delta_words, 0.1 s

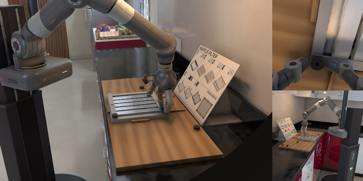R 110 514 1133, -1 100 3, -28 -3 96, 31, tips 0 -28 176, 30 125 157, 0 26 178, -30 122 159. Base. Camera 586, -1 36 93, 100 3 0

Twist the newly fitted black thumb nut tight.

R right 0 ccw 21 close 1t500502500i500500500m500498500r500503497 B500500500
